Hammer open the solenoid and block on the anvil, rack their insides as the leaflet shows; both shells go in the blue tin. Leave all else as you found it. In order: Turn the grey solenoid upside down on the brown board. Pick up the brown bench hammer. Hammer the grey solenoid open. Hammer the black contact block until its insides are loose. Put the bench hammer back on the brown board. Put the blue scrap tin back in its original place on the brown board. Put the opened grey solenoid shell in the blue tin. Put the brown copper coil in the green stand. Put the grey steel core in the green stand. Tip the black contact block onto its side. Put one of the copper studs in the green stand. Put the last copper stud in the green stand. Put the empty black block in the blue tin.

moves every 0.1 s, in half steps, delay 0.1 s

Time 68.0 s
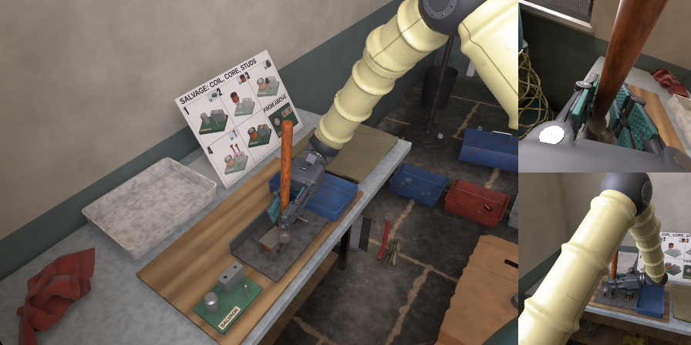C539 R500648394447525419416500555025e566535382

hold
hold
hold
R496488498501508498500
R491478496501520498500
R484482491503534497500
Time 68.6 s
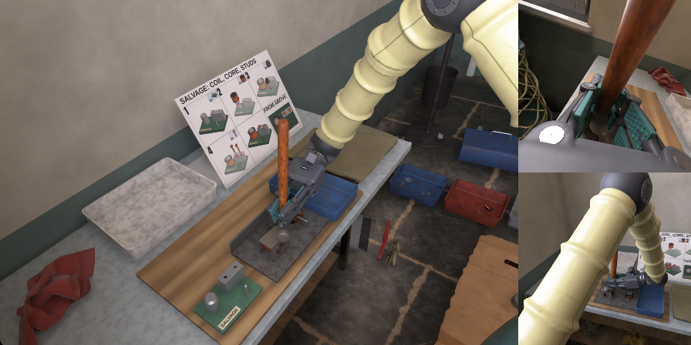C539 R499648394445526420418501557019e566534381

R481490489503546497500
R478496490504554495500
R478498490502556495500
R481498489502552495500
R484502491503544497500
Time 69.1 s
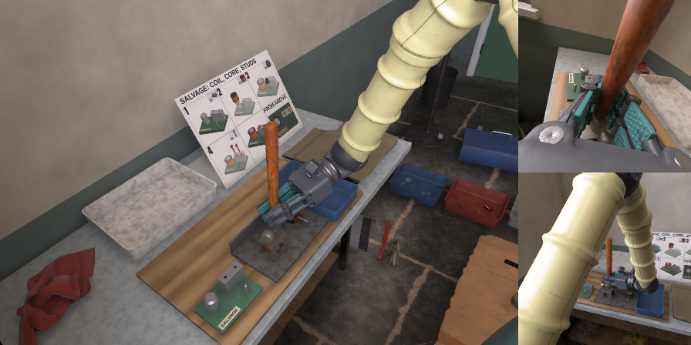C539 R493646391416530455453501588019e571523372

R492512494503528497500
R497520497501512498500
R498514499
hold
hold
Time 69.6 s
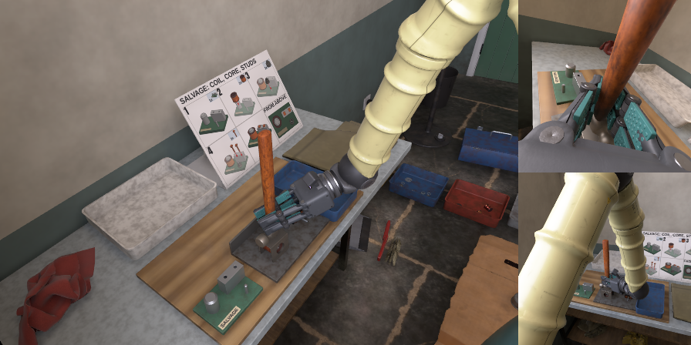C539 R491648391410532471469500595019e571520369

R501502498497484501514
R503502497496464505510
R505500498495448506500
R508496497495440506500
R508496497498446505500
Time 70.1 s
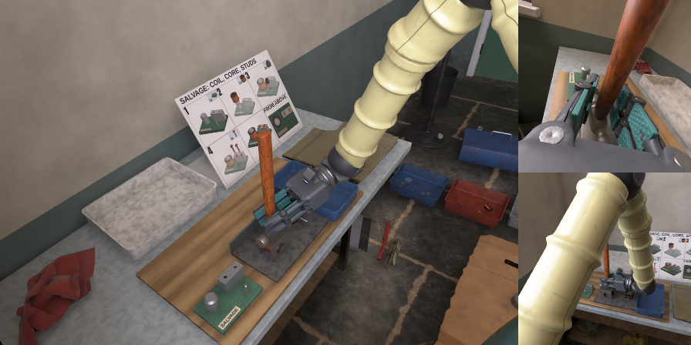C539 R492648390421528445443501582029e570525374

R507498499498456504500
R504500500497476501500
R500500500499492502500
hold
R501500498500500500500
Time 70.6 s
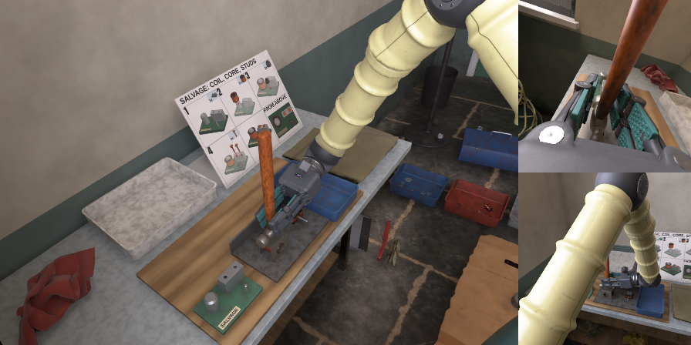C539 R493648390438526426424500565029e566532379

hold
hold
R500498500500500500471
hold
hold
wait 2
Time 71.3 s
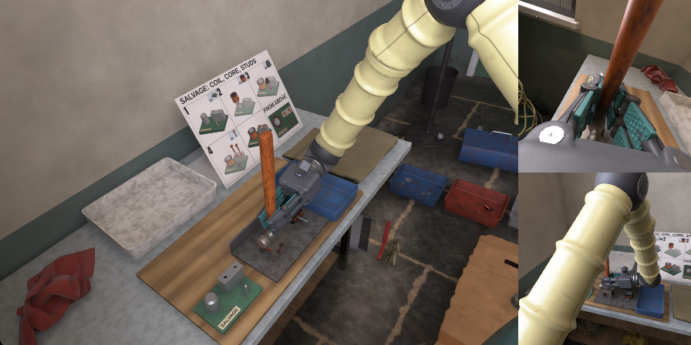C539 R494648390438526426424500565018e566532379

hold
R498460499
R498412499
R501352498500502500500
R500314500499506502500
R500298500499506502500
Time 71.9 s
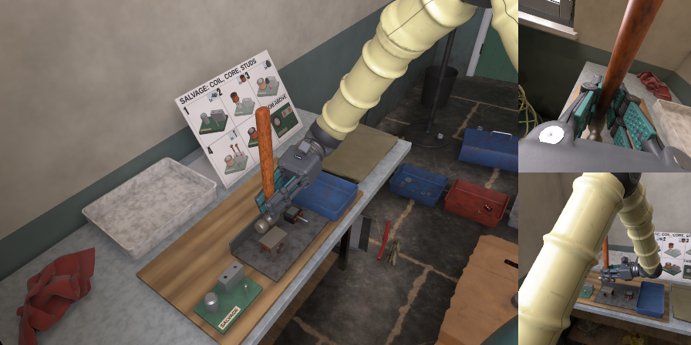C539 R493630390437526427424501565018e571521370

R498306499499506502500
R498346499499506502500
R499394502
R499446502e524484487
hold
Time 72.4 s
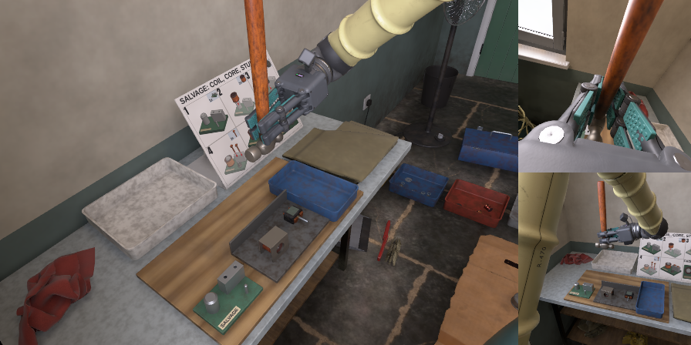C539 R493585389433526430428500569018e584500347

hold
hold
R500594500500500500514
R500690500500500500511
R497730503
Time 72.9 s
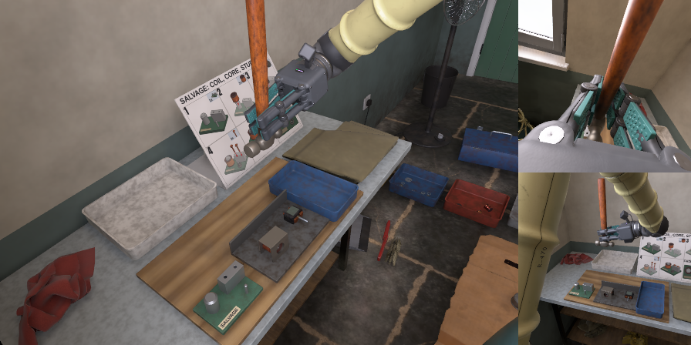C539 R494590389433526430428500569018e583502350

R499710502500498500500
R502682496503496499500
R502636496
R498588499501498498500
R501540498501498498500
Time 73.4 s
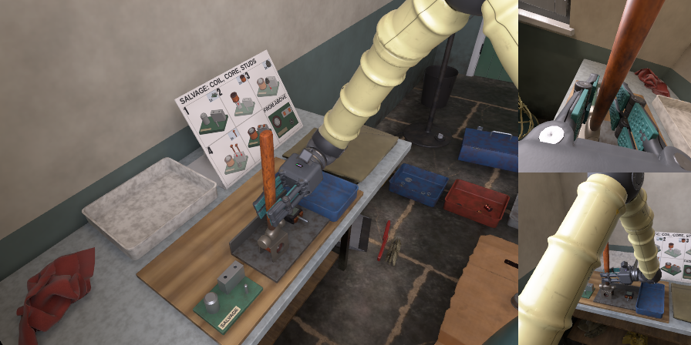C539 R493643390434524429426500568029e567528376

R501510498
hold
hold
R500500500501500498471
hold
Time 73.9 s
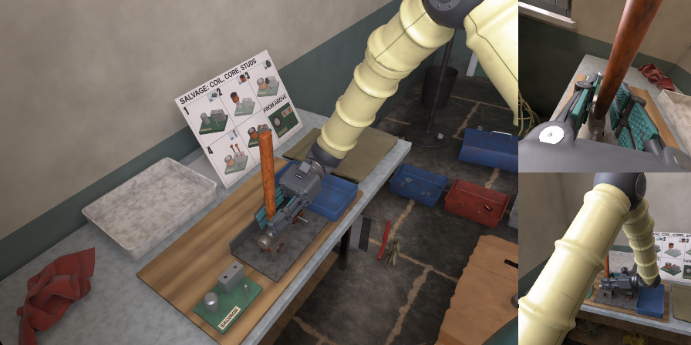C539 R493648390435525428426500567029e565532378

hold
hold
hold
hold
R500460500e518474484
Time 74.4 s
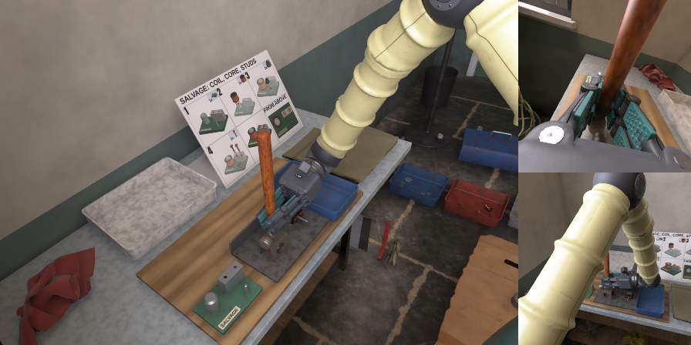C539 R493648390435525428426501567017e565531378

R497412501500502500500
R498358499501506503500
R499322497499512502500
R499302497499516502500
R499304497498516504500
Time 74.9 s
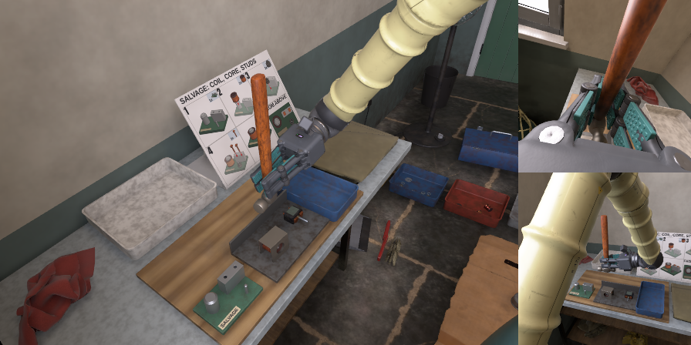C539 R493615390430525433431501572017e574514363

R499342497498512504500
R498388499499510502500
R497442501
R497480501
hold
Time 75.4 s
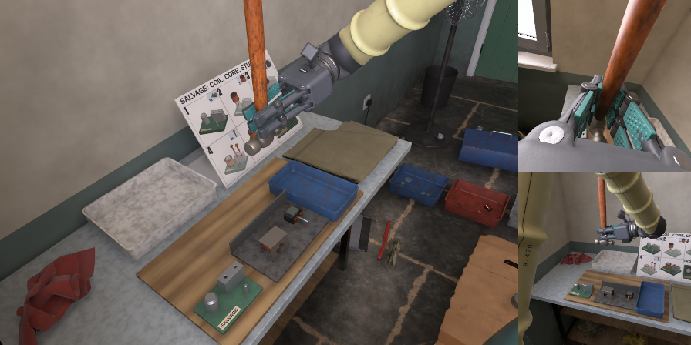C539 R492583389424525439438500578017e586498342

R500500500
R501500498499500502500
R501498498
R500540500500500500514
R500624500500498500511
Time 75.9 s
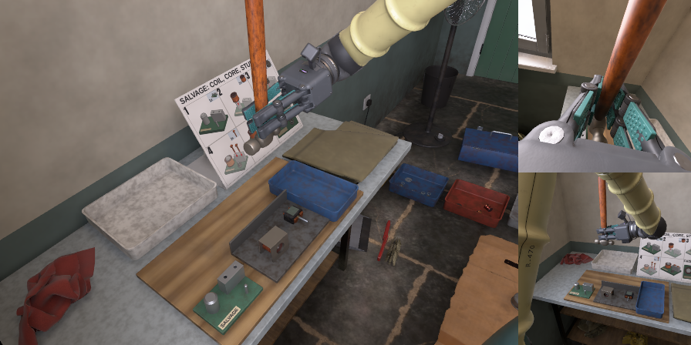C539 R492584389424524439438500578017e587498342

R499692502498496499500e446572605
R498710504499494497500e438592617
R503694499501488498500
R504668495503482499500
R503626499503480497500
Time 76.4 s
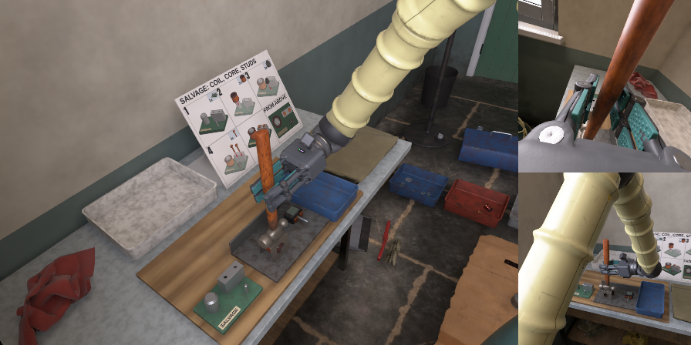C539 R493633389429524434432501573029e573518368

R504580502503482497500
R503534499
hold
R500500500501500498500
hold
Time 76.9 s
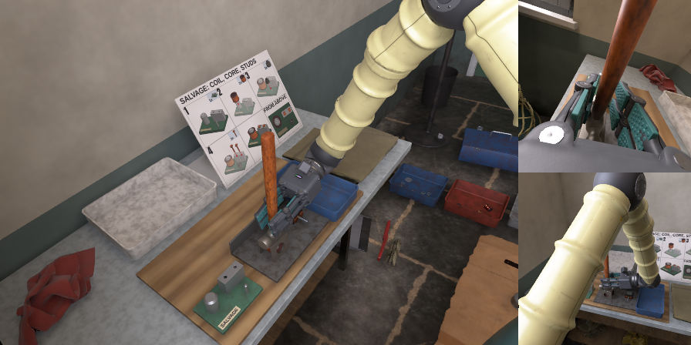C539 R493648389436525427425500566029e565532378

R500500500500500500471
hold
hold
hold
hold
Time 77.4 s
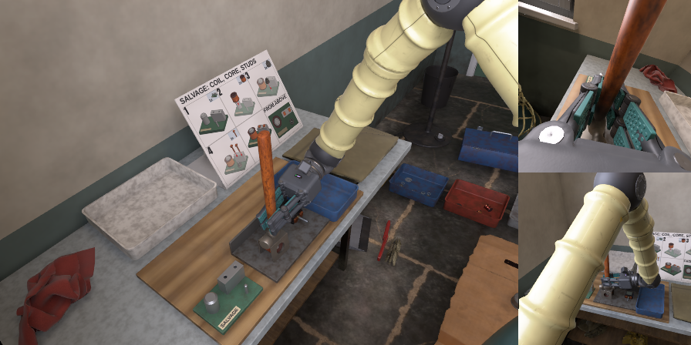C539 R493648389437525427424500565017e565532378

hold
R497460501
R497410501501504498500
R498352499502508501500
R498312499499512502500
R497298501497516503500
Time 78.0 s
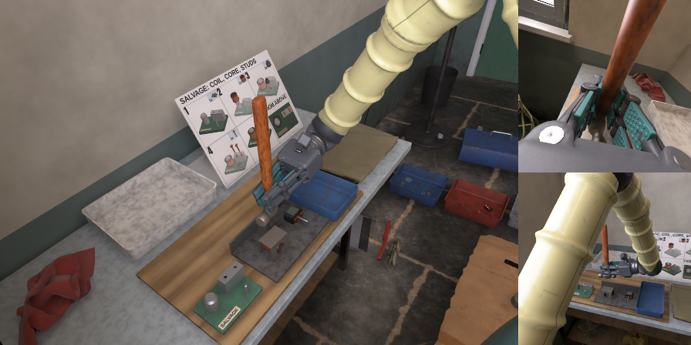C539 R493625390433526430428500569017e570520369

R495306502496518505500e575410402
R496344500498514504500e561436422
R497392501498510504500
R497446501
R499482502
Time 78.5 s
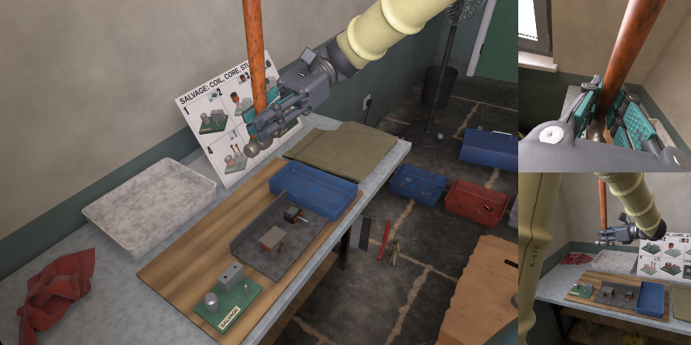C539 R492584390424523439437500578017e586499344

hold
R500500500
hold
hold
R500592500500500500515
R500684500500498500511
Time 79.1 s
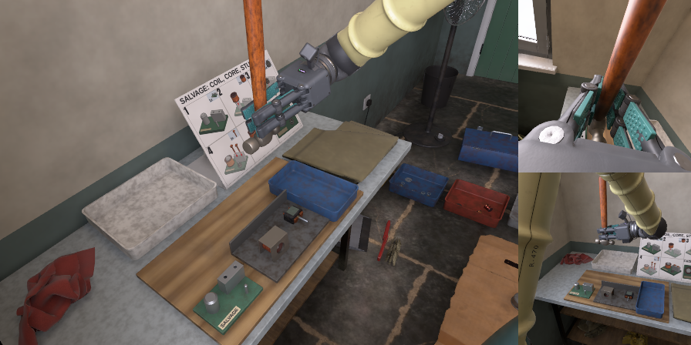C539 R492584390424522438437500578017e587498344

R498722504498496499500
R501710503501490498500
R506684496503484497500
R506640496504484495500
R504590500504486495500
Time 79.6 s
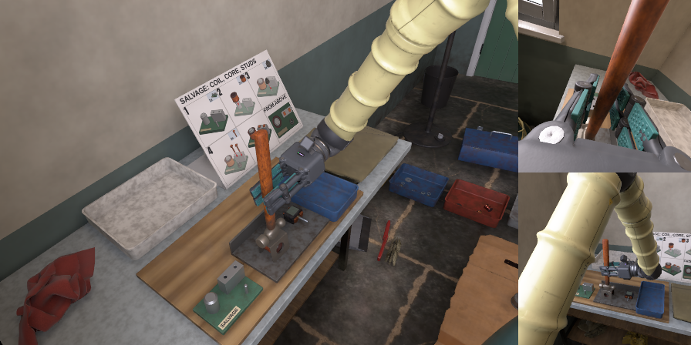C539 R492636390430523433431500572028e569523372

R503542499503490497500
hold
R500500500
hold
R500500500501500498471
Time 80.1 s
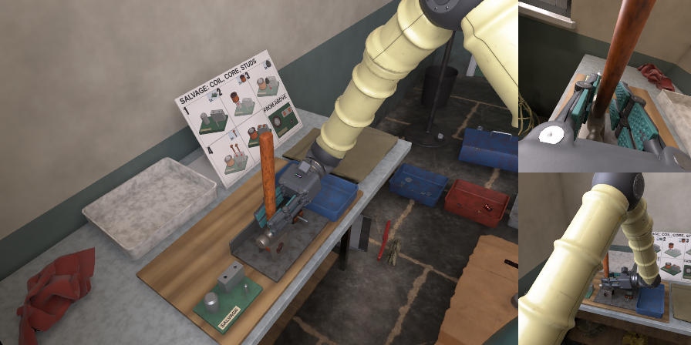C539 R493648390435525428426500567028e564532378

hold
hold
hold
hold
hold
R500460500500502500500
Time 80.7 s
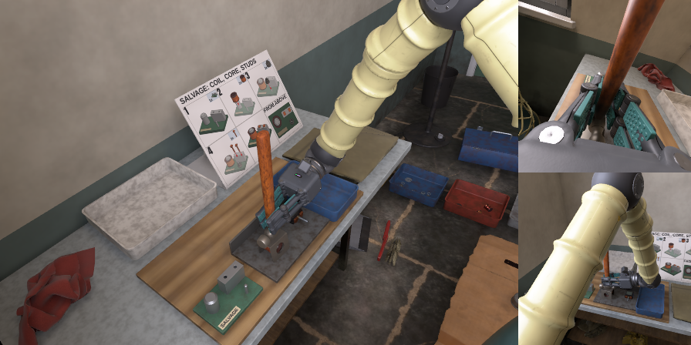C539 R493648390435525428426500567017e564532377

R500412500
R498352499502504501500
R496314498499506502500
R497298501498508504500e571400407
R498306504497508503500e571416411
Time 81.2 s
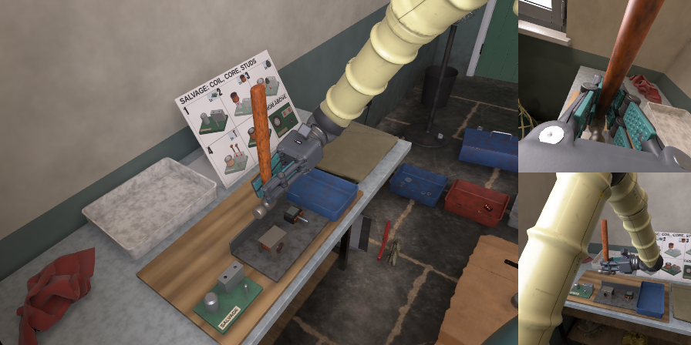C539 R492619390433526430428500570017e572514362

R498344504497508503500e554442430
R497392501e537464453
R497446501
R499482502499502502500
hold
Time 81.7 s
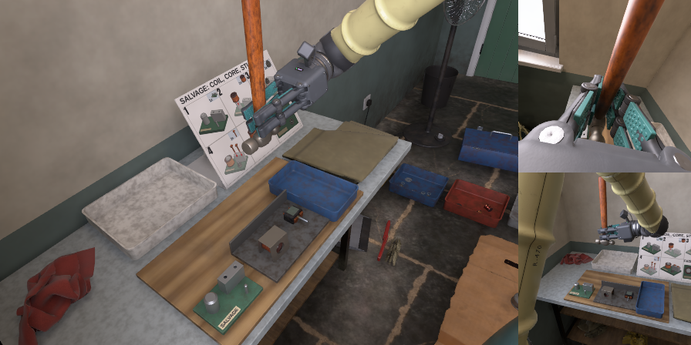C539 R492583391429524434432500573017e584500345

hold
hold
hold
R500596500500498500514
R500692500500498500511
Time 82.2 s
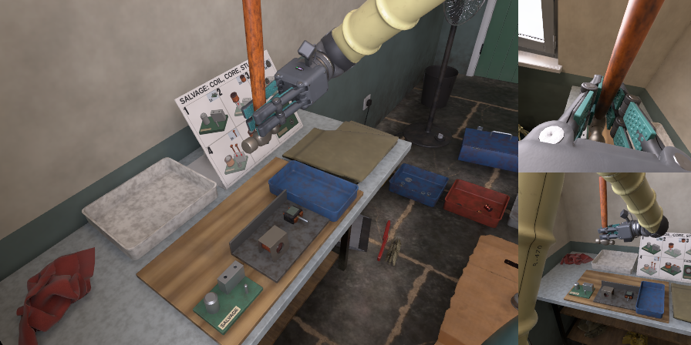C539 R492585391428524434433499574018e584499345

R497732503498498499500
R502710501501492498500
R505682494503488497500
R502634495503488497500
R501586498503490497500
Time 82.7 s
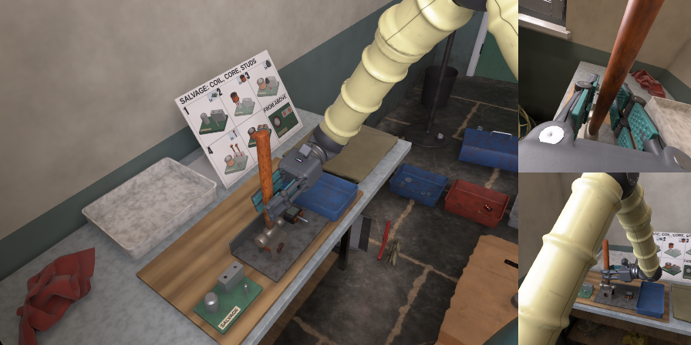C539 R492641390433524429427500569028e567525372

R503538499
R501508498
hold
hold
R500500500500500500471
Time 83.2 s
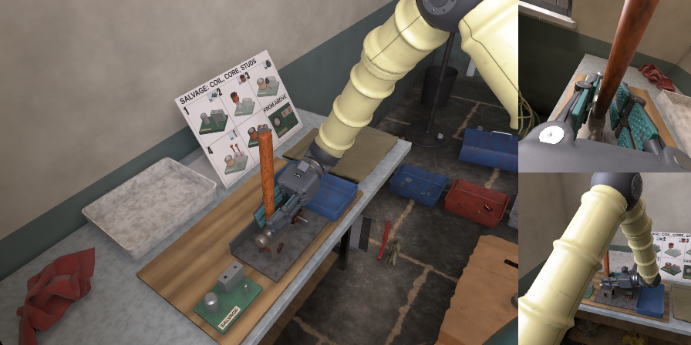C539 R492648390436525428425500566028e563532377

hold
hold
hold
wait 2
R498460499
R498412499501502498500
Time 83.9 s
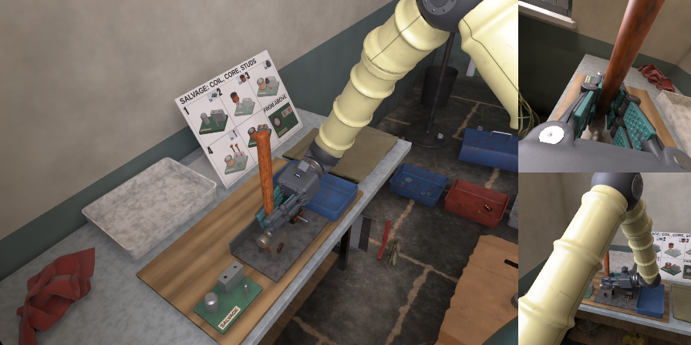C539 R492648390436525427425500566017e563532377

R499352497500506500500e548410432
R499312497499508502500e567396414
R499296502498510504500
R499306502497512503500
R497344501497510503500
